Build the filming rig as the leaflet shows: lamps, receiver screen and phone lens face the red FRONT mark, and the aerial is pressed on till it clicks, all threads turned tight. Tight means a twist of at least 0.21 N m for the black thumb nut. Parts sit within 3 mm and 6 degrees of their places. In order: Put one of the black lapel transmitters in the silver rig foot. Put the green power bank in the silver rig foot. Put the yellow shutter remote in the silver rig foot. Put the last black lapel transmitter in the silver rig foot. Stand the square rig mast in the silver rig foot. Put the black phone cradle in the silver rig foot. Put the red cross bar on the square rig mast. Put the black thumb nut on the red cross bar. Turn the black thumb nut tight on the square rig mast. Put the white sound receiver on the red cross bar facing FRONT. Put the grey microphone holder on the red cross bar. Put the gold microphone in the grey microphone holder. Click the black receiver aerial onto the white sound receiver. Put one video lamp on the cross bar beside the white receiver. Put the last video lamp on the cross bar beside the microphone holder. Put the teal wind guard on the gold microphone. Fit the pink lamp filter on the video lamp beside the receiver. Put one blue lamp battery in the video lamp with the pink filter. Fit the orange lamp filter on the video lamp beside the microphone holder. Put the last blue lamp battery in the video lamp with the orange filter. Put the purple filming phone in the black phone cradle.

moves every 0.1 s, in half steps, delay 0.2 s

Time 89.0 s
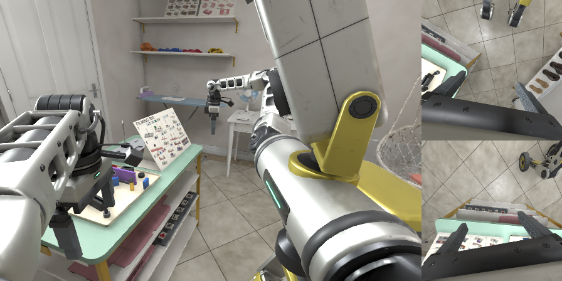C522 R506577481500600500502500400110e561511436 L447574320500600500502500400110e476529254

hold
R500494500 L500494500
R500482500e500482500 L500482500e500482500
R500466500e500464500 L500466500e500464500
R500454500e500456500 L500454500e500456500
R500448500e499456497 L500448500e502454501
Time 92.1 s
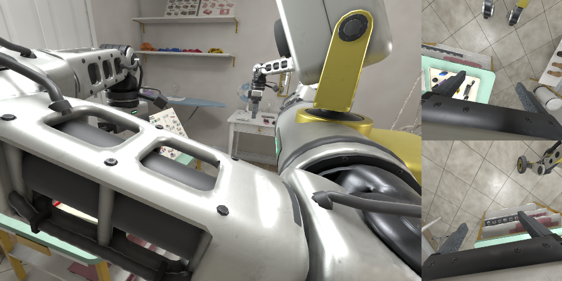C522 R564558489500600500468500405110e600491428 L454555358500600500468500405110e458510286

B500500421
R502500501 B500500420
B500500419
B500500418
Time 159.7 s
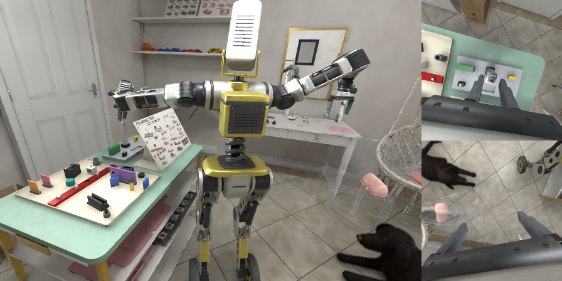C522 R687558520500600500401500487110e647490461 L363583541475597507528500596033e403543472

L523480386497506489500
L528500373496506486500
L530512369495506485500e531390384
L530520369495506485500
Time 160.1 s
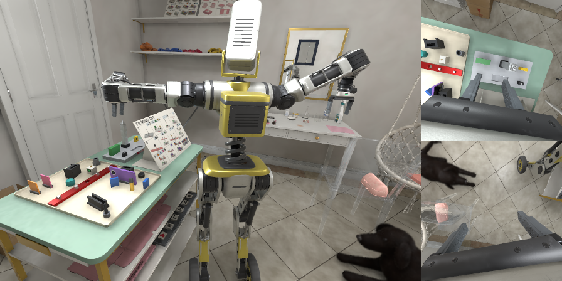C522 R687558520500600500401500487110e647490461 L367575520482598505531501595046e401529453

L529528368496506486500
L527534370496506486500
L528540373495504485500
L527544375494504487500e545480438
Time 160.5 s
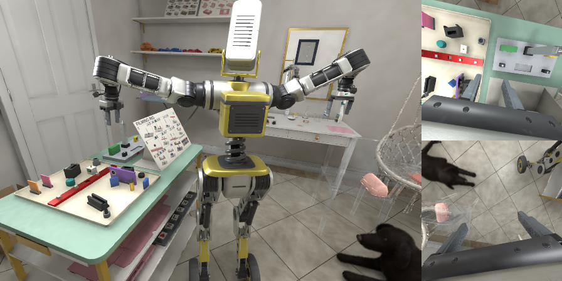C522 R687558520500600500401500488110e648490461 L373580491491600503536501593046e409508430

L526548376495506488500e543492442
L526548376495506488500e541494450
L526548376495506488500e538498455
L526546376495506488500e535504460
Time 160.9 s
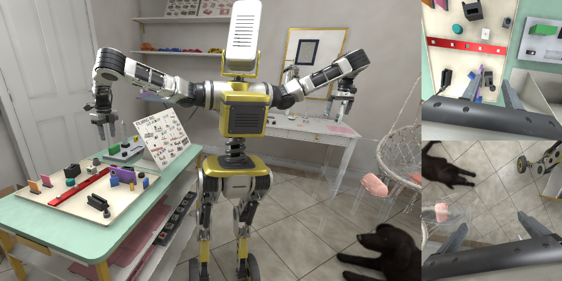C522 R687558520500600500401500487110e647491461 L379590463501600499540500592046e419503416

L524546375493506489500e532508465
L526546376493506489500e528512468
L525546378494504490500e524516470
L526550381494504490500e509506489
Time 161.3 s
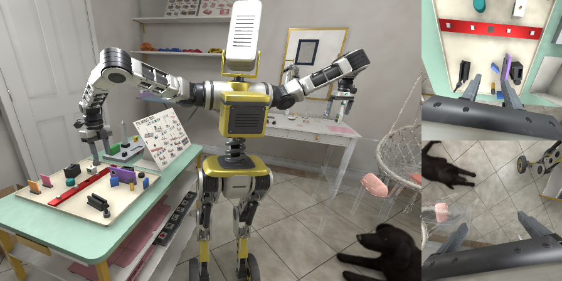C522 R687558520500600500401500487110e647491461 L385600436510599495544500590046e428504407

L522562395494506490500e485506510
L517570415495504493500e477528507
L509570449498502496500
L503562479498502499500
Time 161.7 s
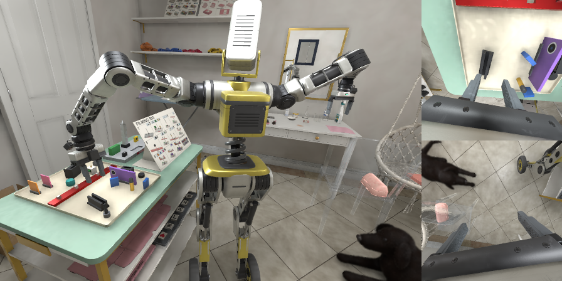C522 R687558520500600500401500488110e648490461 L390613411517598491547500588046e429506404

L500538496
L500516500
hold
hold
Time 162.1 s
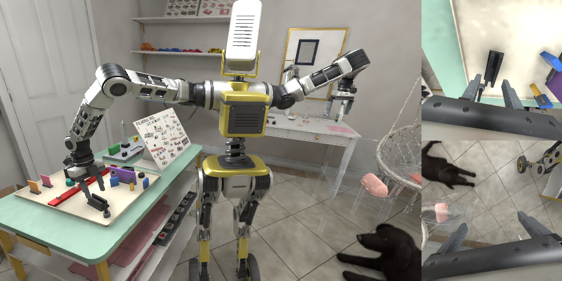C522 R687558520500600500401500487110e648490461 L391624406519598490548500588046e426514404

L499500502
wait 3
L500512500
L500524500
L499536502
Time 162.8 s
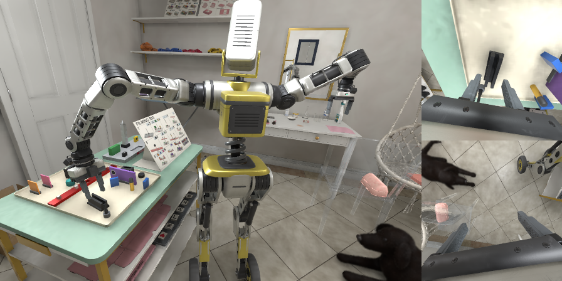C522 R687558520500600500401500487110e647490461 L391625406518598490548500588046e425515404

L499542502
L498530499
L498514499
hold
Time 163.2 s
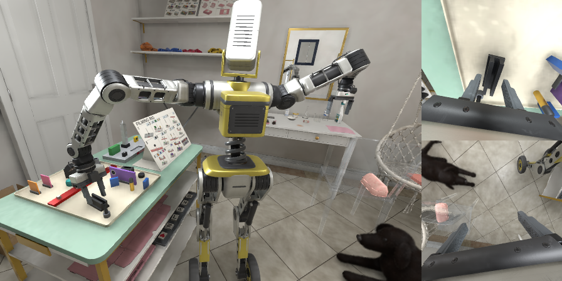C522 R687558520500600500401500487110e647490461 L391632407519598490548500588046e423520405

hold
L500500500500498500460
L500500500500498500460
L501500498500500500460
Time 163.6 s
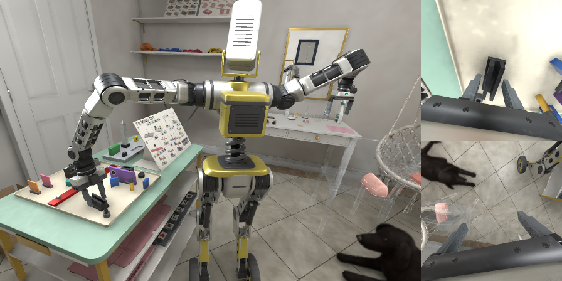C522 R687558520500600500401500487110e648490461 L391634406518598490548500588046e422521406

L501500498500500500490
L500500500500500500490
L500500500500500500490
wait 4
L500486500
L499468502
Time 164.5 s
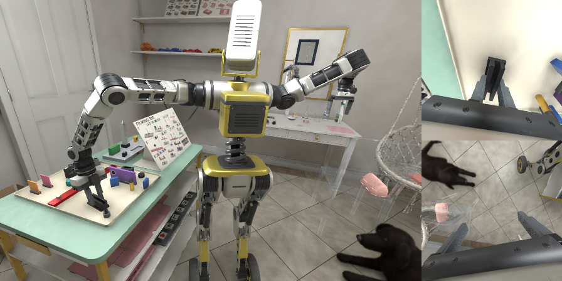C522 R687558520500600500401500487110e647490461 L391634406518598490547500588025e422521406

L499442509500496500500e518458492
L495422520500492500500e522446494
L485418545500482500500e509448508
L477426570500472500500e495458520
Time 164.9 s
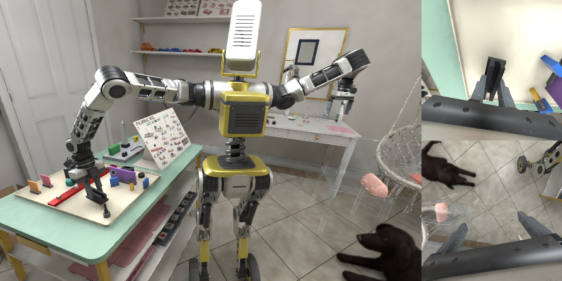C522 R687558520500600500401500487110e647490461 L390624408518598491545500589025e424516405

L470452594501464498500e478476533
L466478610501458498500e461498542
L464494616500454500500e454512547
L463500618500452500500e455516550
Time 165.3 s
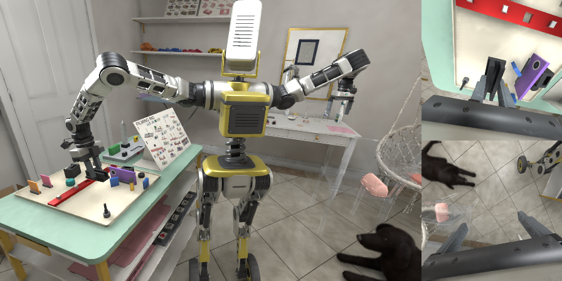C522 R687558520500600500401500487110e647490461 L385611425520598495524500597025e424506409

L463502618500452500500e458518552
L467502620500454500500e461524551
L474504619502454501500
L481504619501452503500
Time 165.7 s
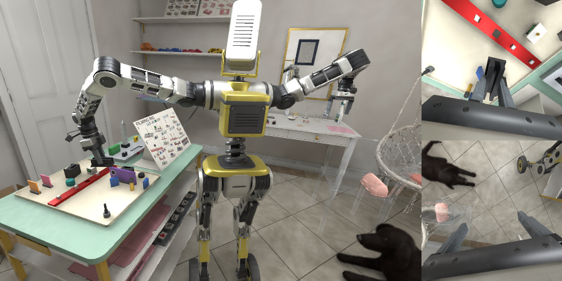C522 R687558520500600500401500488110e647490461 L377611451521598502488501599025e414510420

L489506621500450500500
L497510624500452500500
L505512621500452500500
L514512619502452501500
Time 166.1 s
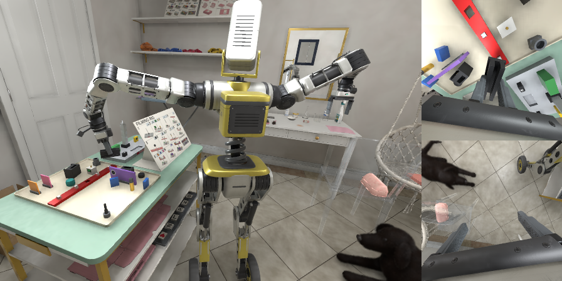C522 R687558520500600500401500487110e647490461 L374612478519598509453501588025e407515432

L518512620501452503500
L522514620500454500500
L523514618500454500500
L523514615500452500500
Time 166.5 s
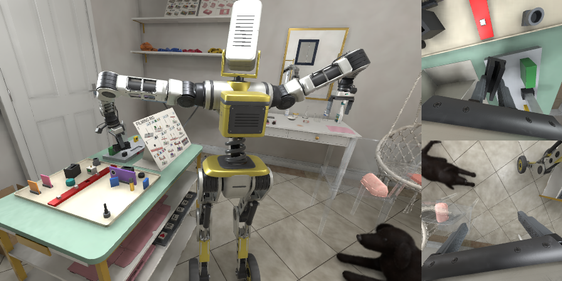C522 R687558520500600500401500487110e647490461 L377615505514598515425500566025e402522443

L522514608502456501500
L519514594502462501500
L511524564500474500500
L506536534500486500500e504524537
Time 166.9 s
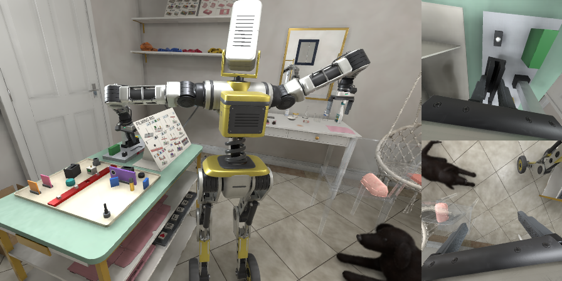C522 R687558520500600500401500487110e647490461 L382618530508598519407500537025e401535455

L504530514
L501516503502498501500
L501510498
L501508498
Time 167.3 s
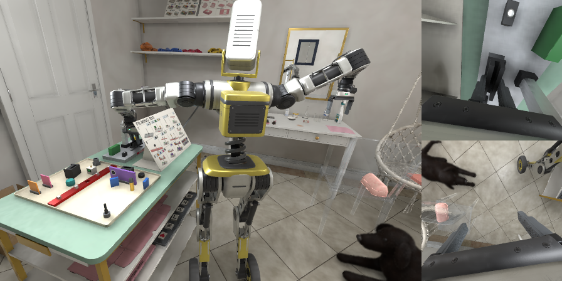C522 R687558520500600500401500487110e648490461 L383624537506598520404500528025e401541463

L500506500
hold
hold
hold
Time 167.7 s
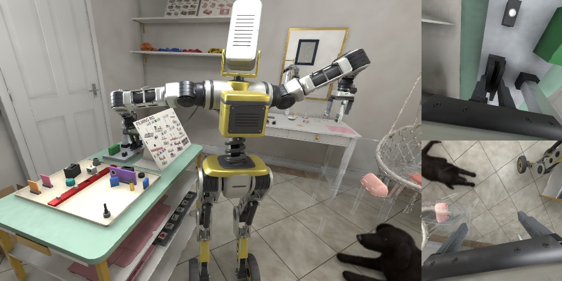C522 R687558520500600500401500487110e648490461 L383626537506598520404500528025e402542464

hold
L498502499
L499506497
L501510498
L500510500
L500510500
L500508500
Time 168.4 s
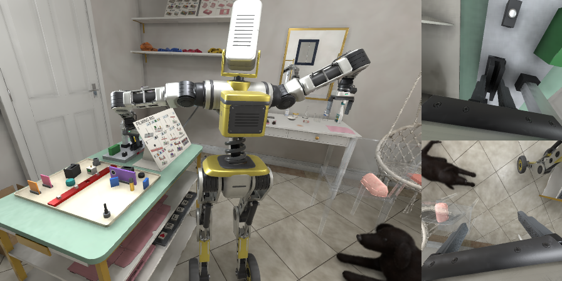C522 R687558520500600500401500487110e648490461 L383627536506598520404500528025e402542464

L500508500
L500510500
L500512500
L500510500
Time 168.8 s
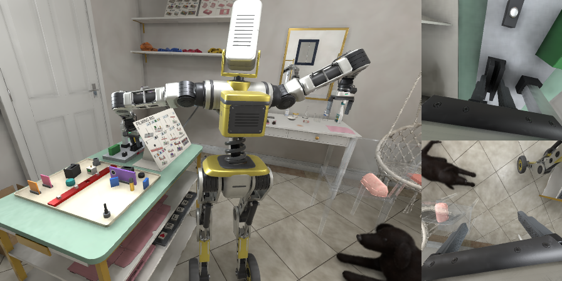C522 R687558520500600500401500487110e648490461 L383629536506598520404500527025e402543465

L500506500
hold
hold
L500502500500500500510
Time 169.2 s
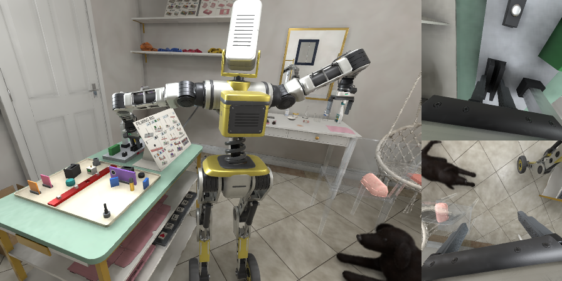C522 R687558520500600500401500487110e648490461 L383631537506598520404500528025e402544465

L500502500500500500508
hold
hold
hold
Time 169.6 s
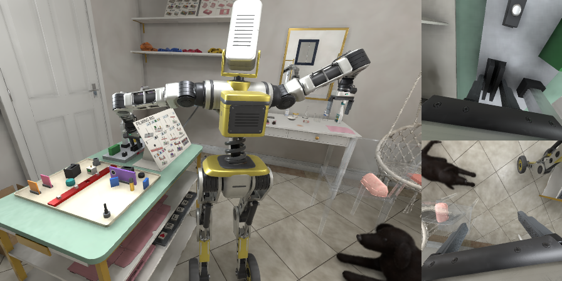C522 R687558520500600500401500487110e648490461 L383631537506598520404500528033e402544465

hold
L500486500
L499470497
L498448492
L496436484498500499523
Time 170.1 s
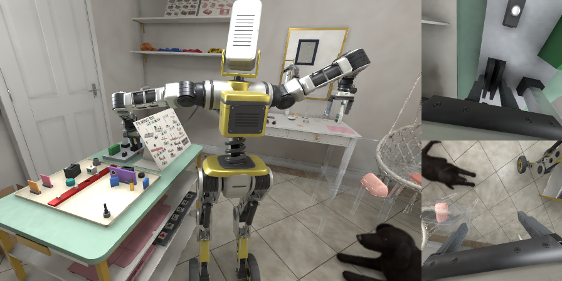C522 R687558520500600500401500487110e648490461 L383629536506598520404500528033e402544465

L487446455496500500500
L479470425495500501500
L472490398495502501500
L468502381493502500500
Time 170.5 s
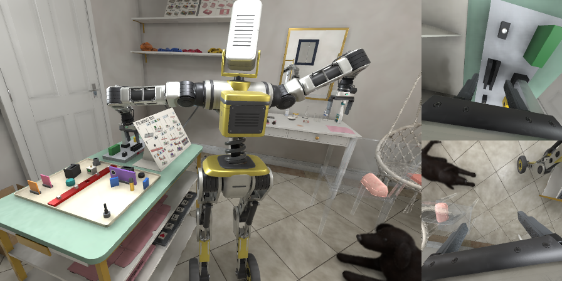C522 R687558520500600500401500487110e648490461 L381618529505598518404500527056e401536458

L467506374492500502500
L467506374492500502500e512452452
L465506373492502502500e514460457
L465508373492502502500e513470461
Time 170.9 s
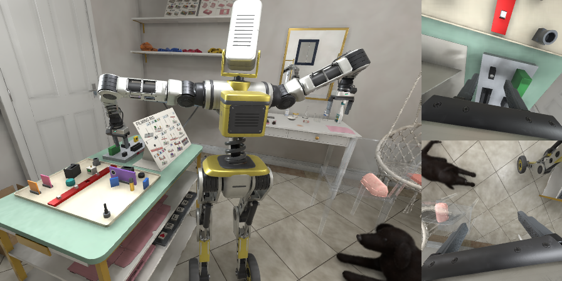C522 R687558520500600500401500487110e648490461 L374618503504599513404500528056e402524445

L465506373492500502500e514474464
L465506373492500502500e514480469
L464506375492500502500e512488472
L465506378492502502500e510496476
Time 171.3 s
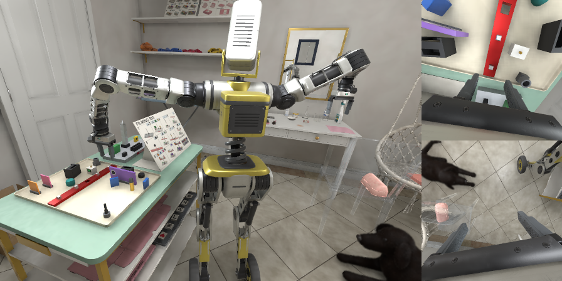C522 R687558520500600500401500488110e647490461 L366620474502600507404500529056e405517436

L470508392492502502500e507504481
L476514414492500502500
L485528447
L494538475
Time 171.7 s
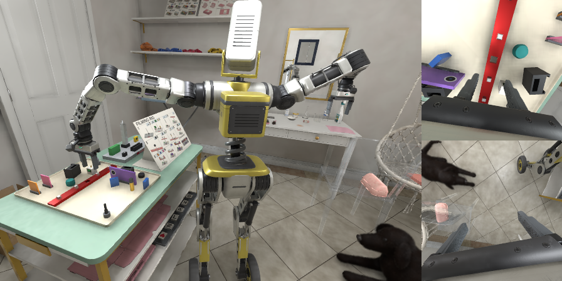C522 R687558520500600500401500487110e647491461 L359621449500600501404500529056e407516431

L498528492
L499512497
L501504498
hold
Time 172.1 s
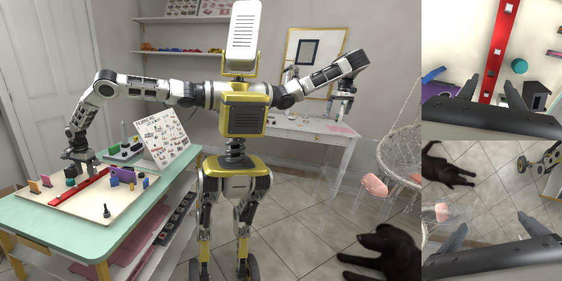C522 R687558520500600500401500488110e647491461 L358628444500600500404500529056e406520432

hold
L499500502
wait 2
L501512498
L501526498
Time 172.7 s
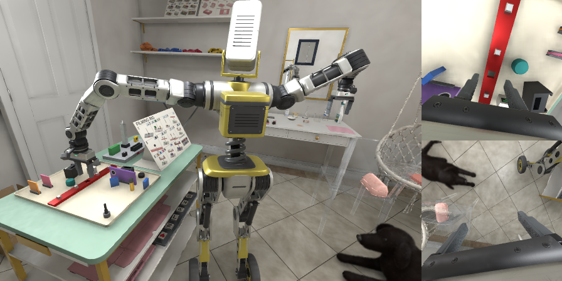C522 R687558520500600500401500487110e647491461 L358628444500600500404500529056e406520432

L502538501
L502542501
L500532500
L498516499
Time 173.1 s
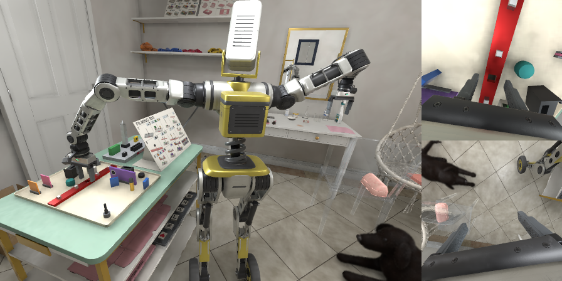C522 R687558520500600500401500487110e647491461 L358634444500600500404500529056e404524435

hold
hold
L500500500500502500460
L500500500500502500460
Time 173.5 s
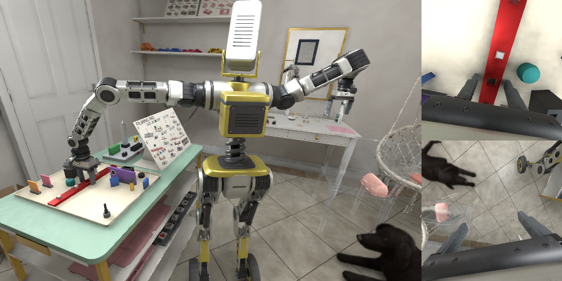C522 R687558520500600500401500488110e647491461 L358638444500600500404500529056e403527437

L500500500500500500460
hold
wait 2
L500488500
L501470503
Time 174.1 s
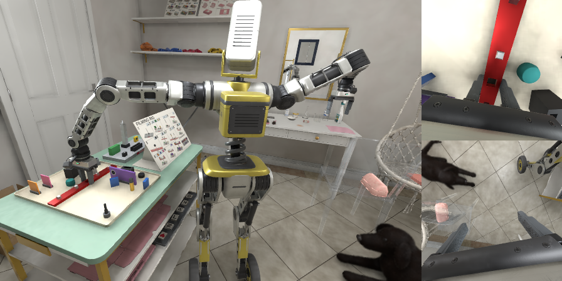C522 R687558520500600500401500487110e647491461 L358638444500600500405500530036e403527437

L502444513
L502422529
L501408554e516448477
L504404576e515452486
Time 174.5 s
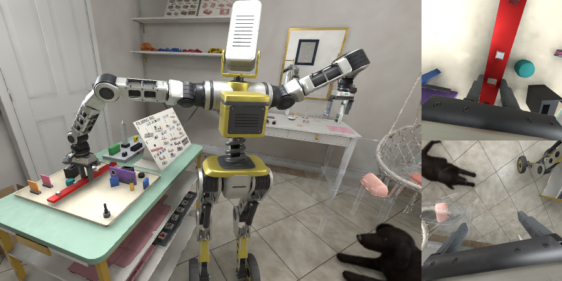C522 R687558520500600500401500487110e647491461 L358631445500600500405500530036e405522434

L506404589e512460495
L505406594e506474501
L503406594
L503408594502498501500
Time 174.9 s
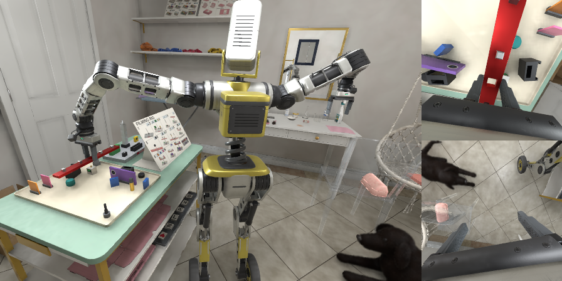C522 R687558520500600500401500487110e647491461 L359611460500600499405500530036e408511431

L506416601
L506424608
L504434616
L505446621
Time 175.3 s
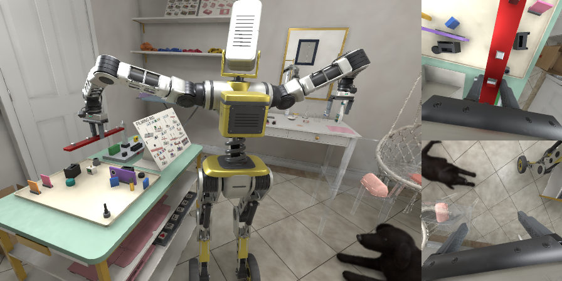C522 R687558520500600500401500487110e647490461 L360591481499600499404500529036e407508435

L507462622e469598568
L505474619
L503484622503498499500e496626625
L505496621
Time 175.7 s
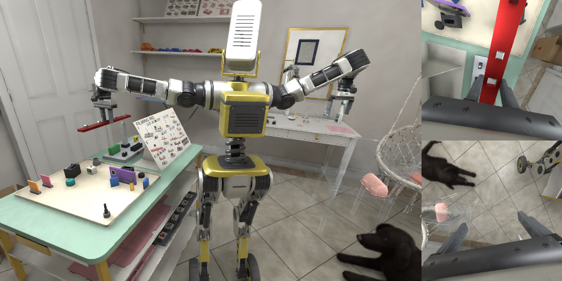C522 R687558520500600500401500487110e647490461 L361579507500600498404500529036e402522448

L508496616
L507500599
L503510567
L499524537
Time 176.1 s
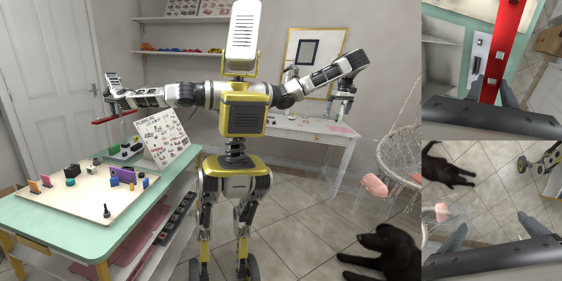C522 R687558520500600500401500487110e647490461 L362578533501600499404501527036e404541477

L498526515
L500514504
L500506500
L498504499
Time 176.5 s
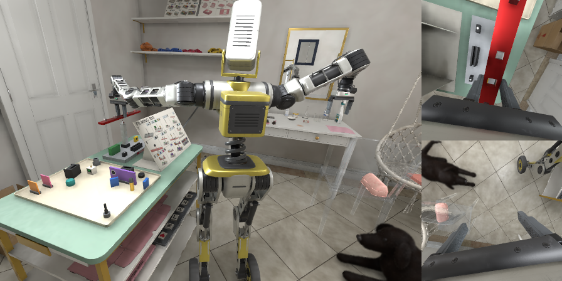C522 R687558520500600500401500487110e648490461 L363583542500600499404501528036e408541488

L498502499
L500500500
hold
hold
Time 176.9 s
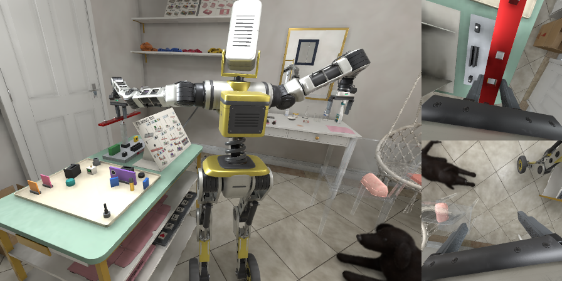C522 R687558520500600500401500487110e648490461 L363584542500600500404500528036e408542487

hold
L500500500
L500502500
L501506498
L501506498
L500506500
